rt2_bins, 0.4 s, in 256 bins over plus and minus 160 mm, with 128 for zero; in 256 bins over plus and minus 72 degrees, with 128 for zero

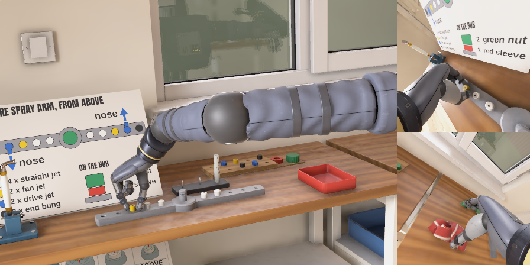R 559 -155 1052, 0 0 -100, 100 0 0, 96, tips 15 -12 123, 21 106 124, 4 106 125, -13 107 122, -28 104 102. L 459 724 831, -1 0 -100, -36 -93 1, 7, tips 15 -31 124, 16 -61 125, 6 -45 63, -9 -42 56, -22 -41 51. Base. Camera -806 761 1314, 96 -16 -24, -18 -98 -6

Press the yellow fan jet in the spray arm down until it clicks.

0 128 128 128 128 128 128 0 128 128 128 128 128 128 128 128 128 128 128 128 128 128 128 128 128 129 128 128 128 225 128 128 128 127 126 128 128 128 128 128 128 128 128 128 128 128 128 128
